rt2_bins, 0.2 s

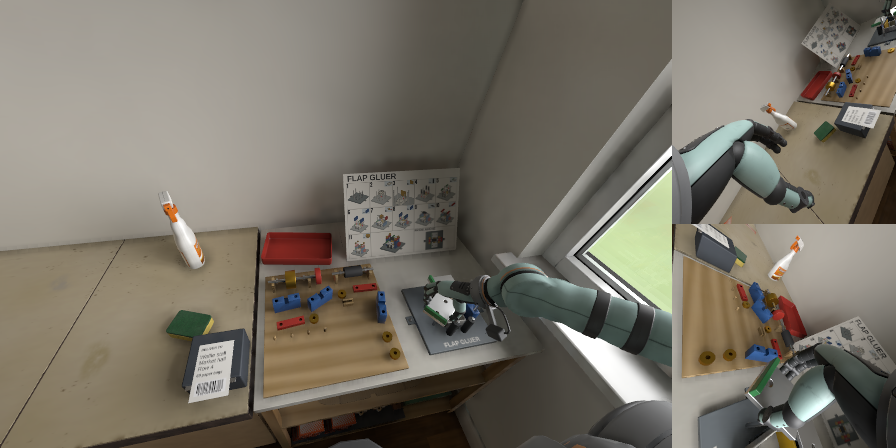R 322 -400 860, 2 -2 -100, 91 41 1, 48, tips 13 8 104, 18 69 105, 4 69 105. L 358 379 1119, 0 0 -100, -87 50 0, 64, tips 13 -1 104, 17 -78 106, 3 -77 105. Base. Head -22 36. Camera 126 -33 1399, 69 -30 -66, -37 -93 4

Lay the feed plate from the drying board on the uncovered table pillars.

0 122 106 134 127 129 85 149 128 128 128 128 128 128 128 128 128 128 128 128 128 128 128 53 128 128 128 128 128 128 128 128 128 128 128 128 128 128
